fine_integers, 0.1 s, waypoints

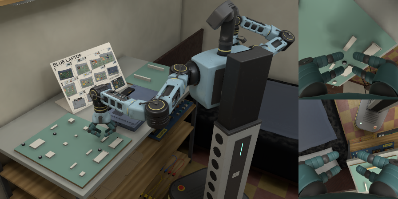R 300 -284 1037, 0 0 -100, -25 97 -1, 34, tips 19 -25 110, 19 25 109, -19 25 109, -19 -25 110. L 134 604 870, -15 7 -99, -44 -90 0, 16, tips 19 16 109, 19 -16 109, -19 -16 109, -19 16 109. Base. Camera -903 910 1740, 75 -40 -53, -47 -88 0
30005,-28390,103668,-3965,31137,-79,3429,1855,-2550,10988,1857,2499,10922,-1857,2500,10922,-1857,-2542,10969,13387,60438,87040,-30132,6958,2578,1620,1855,1608,10887,1857,-1633,10864,-1857,-1591,10875,-1857,1624,10864,0,0,0

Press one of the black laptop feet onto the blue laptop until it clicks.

30017,-28413,103662,-3913,31141,-42,3426,1856,-2534,10981,1857,2579,10934,-1857,2579,10934,-1857,-2624,10951,8805,63608,86747,-30219,6218,2941,1605,1855,1585,10911,1857,-1617,10880,-1857,-1617,10890,-1857,1590,10855,-31,13,2
